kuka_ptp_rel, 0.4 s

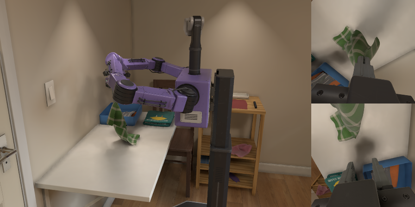R joints 102 30 92 95 -39 -120 16, 491 -74 1021, 0 -1 -100, 100 1 0, 40. L joints 105 36 97 102 60 128 -24, 462 105 1073, 0 0 -100, 71 70 0, 2. Torso joints 717. Base. Camera -71 1509 1526, 21 -93 -31, -98 -22 0

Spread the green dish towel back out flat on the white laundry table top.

R: PTP_REL {A1 0.12, A2 -0.17, A3 -0.24, A4 -0.31, A5 -0.04, A6 0.22, A7 -0.30}
L: PTP_REL {A1 0.90, A2 -2.02, A3 -0.23, A4 -6.28, A5 -1.65, A6 2.07, A7 9.07}
L: GRIP(0.0)
